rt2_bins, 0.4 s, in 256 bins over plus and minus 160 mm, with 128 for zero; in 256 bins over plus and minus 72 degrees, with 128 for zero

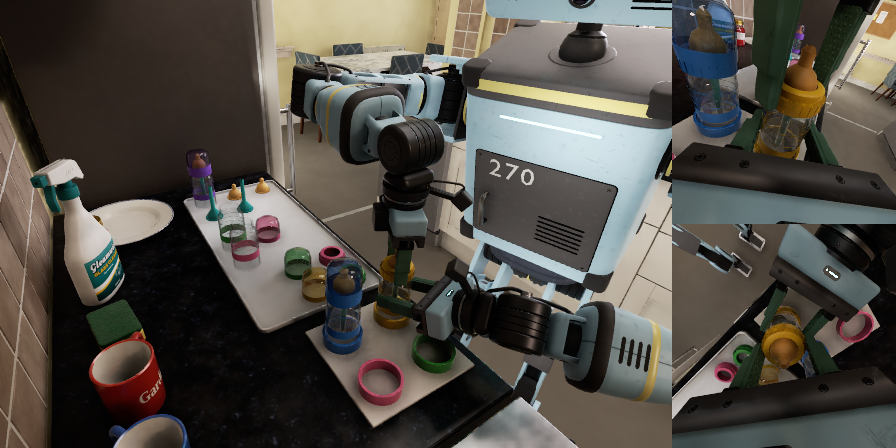R 438 -80 122, 0 0 -100, 67 74 0, 56. L 437 -80 66, 8 -96 -26, -100 -9 1, 55. Base. Camera 881 215 516, -61 -60 -52, -71 71 1

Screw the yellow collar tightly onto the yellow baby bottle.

0 128 128 127 128 128 59 103 128 128 128 128 128 128 138 128 128 128
